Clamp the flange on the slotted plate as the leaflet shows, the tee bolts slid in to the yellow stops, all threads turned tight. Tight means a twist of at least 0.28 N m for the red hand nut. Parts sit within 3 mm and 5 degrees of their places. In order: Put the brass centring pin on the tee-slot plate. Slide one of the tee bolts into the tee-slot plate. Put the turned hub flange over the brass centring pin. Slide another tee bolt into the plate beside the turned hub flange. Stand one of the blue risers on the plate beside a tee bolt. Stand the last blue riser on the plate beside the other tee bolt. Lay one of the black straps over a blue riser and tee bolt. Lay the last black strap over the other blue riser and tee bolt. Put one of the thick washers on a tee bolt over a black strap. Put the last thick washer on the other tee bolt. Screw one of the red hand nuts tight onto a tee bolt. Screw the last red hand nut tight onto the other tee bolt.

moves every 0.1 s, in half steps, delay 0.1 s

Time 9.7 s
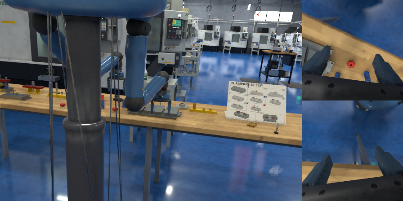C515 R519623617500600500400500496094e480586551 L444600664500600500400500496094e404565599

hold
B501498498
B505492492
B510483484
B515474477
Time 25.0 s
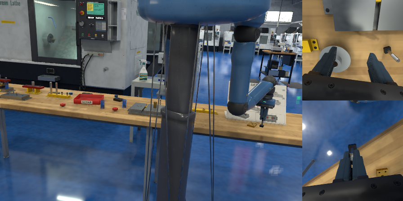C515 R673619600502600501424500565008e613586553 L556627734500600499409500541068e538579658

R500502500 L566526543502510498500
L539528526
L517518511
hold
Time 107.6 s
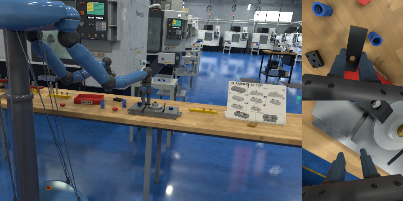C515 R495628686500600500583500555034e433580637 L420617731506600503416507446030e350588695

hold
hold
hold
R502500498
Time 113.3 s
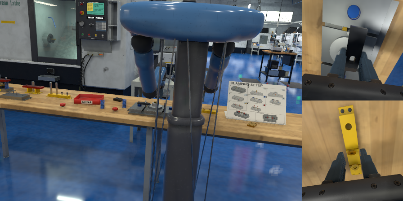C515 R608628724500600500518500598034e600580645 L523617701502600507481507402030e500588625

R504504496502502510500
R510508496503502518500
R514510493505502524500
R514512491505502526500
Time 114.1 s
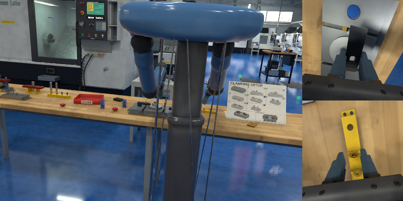C515 R612632721469595507521500598034e609582640 L523617701502600507481507402030e500588625

R504502496502502510500
hold
hold
R500500500
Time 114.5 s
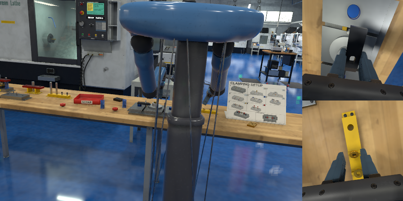C515 R612632721465593508522500598034e610582640 L523617701502600507481507402030e500588625

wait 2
R502516498
R502532498
R502538498
R500534500
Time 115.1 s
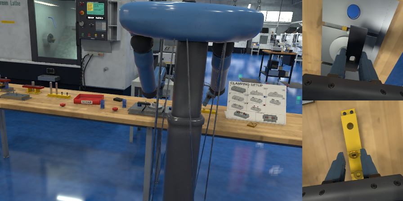C515 R613636721465593508522500598034e610582640 L523617701502600507481507402030e500588625

R500530500
R500526500
R500514498
R500504498
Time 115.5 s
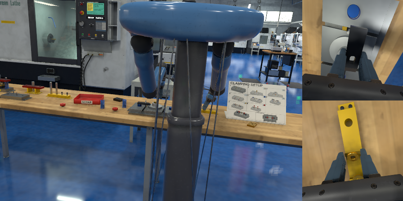C515 R613643721465593508522500598034e610582640 L523617701502600507481507402030e500588625

R500504498498498500500
hold
hold
R498500498503500514500
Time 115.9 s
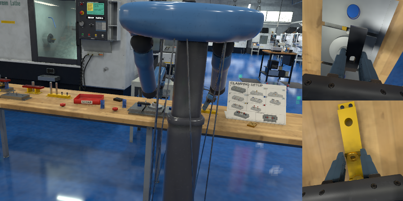C515 R613643721465593508521500598034e611581640 L522617700502600507481507402030e500588625

R498498498505500528500
R498498500503500522500
R500498500
hold
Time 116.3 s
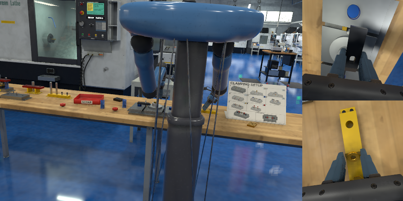C515 R613643721452587510521500598034e614580641 L523617701502600507481507402030e500588625

hold
hold
hold
R498498498
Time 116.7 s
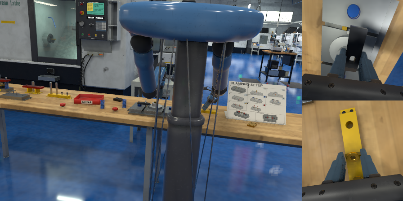C515 R613643721452587510521500598034e614580641 L522617701502600507481507402030e500588625

hold
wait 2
R500500498500500500481
hold
hold
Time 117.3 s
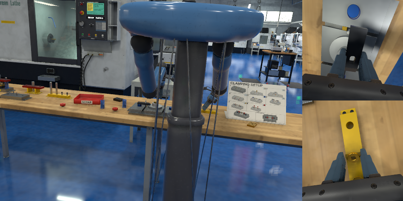C515 R612643721452587510521500598034e614581640 L522617701502600507481507402030e500588625

hold
hold
hold
R498488496504496498500 L506504496498500500500
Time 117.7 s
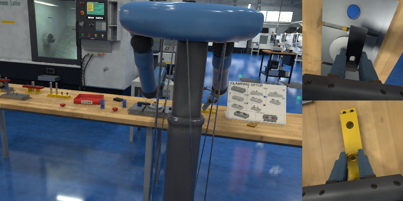C515 R612643721452587510521500598025e614581640 L523617701502600507481507402030e500588625

R493470488508488494500 L518514491494502502500
R487452475515472485500 L524520489492504502500
R478442459523452477500 L521520487492504502500
R470442445527436469500 L516514489494502500500
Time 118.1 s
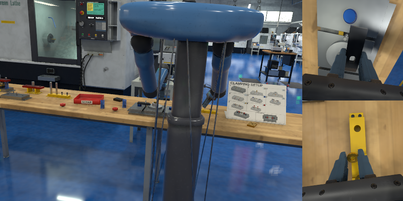C515 R610635717458590511505490599025e611585636 L526621699501600502479502402030e502588625

R463452436528424463500
R459464432528416461500 L502498498
R459478432524412459500
R463486432516412459500
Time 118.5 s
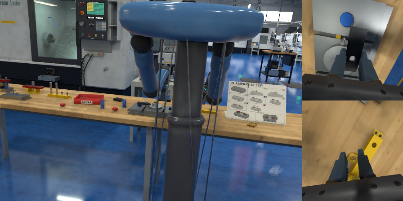C515 R602626703478597513446477581025e602594623 L528623698501600500479500402030e503588626

R463490432512412459500 L500498500
R467492441508422464500
R476492455503442472500
R485494473499464482500
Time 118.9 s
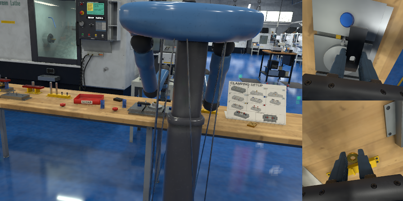C515 R595624690499599514405494532025e595600610 L528623698501600500479500402030e503588626

R493498488500484492500
hold
hold
hold
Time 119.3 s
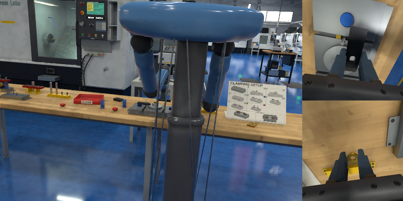C515 R594623688503599514402500521025e593600607 L528623698501600500479500402030e503588626

hold
L500498496
hold
hold
hold
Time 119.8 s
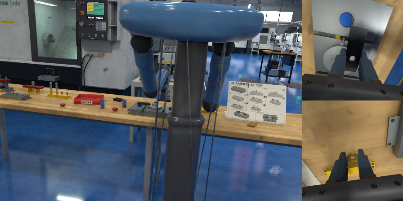C515 R594623688503599514402500521025e593600607 L528623698501600500479501402030e503588625

L515500513
L527504527
L527508527
L523512521500502500500
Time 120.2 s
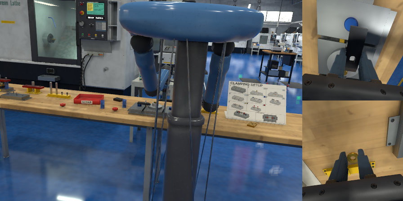C515 R594623688503599514402500521025e593600607 L531624702501600500479500402030e504586628

R500500498 L513512511
L502512504
L498516500
L500520498
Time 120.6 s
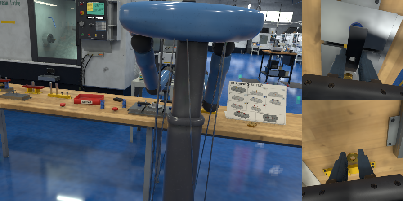C515 R594623688503599514402500521025e593600607 L534627704500600500478500402030e506583630

L500522498
L500526500
L500526500
L500520498
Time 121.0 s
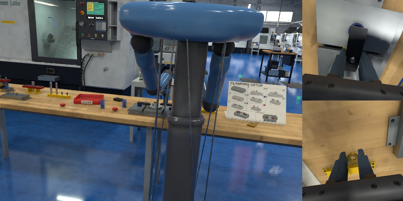C515 R594623688503599514402500521025e593600607 L534633704500600500478500402030e506584630

L500510498
hold
hold
L500498500500500500532
hold
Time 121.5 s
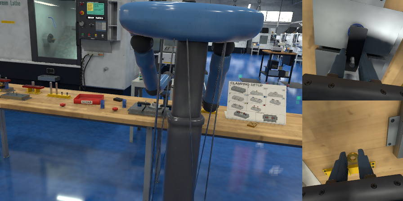C515 R594623687503599514402500521025e593600607 L534636704500600500478500402030e506584629

hold
L500498498
L500500498
hold
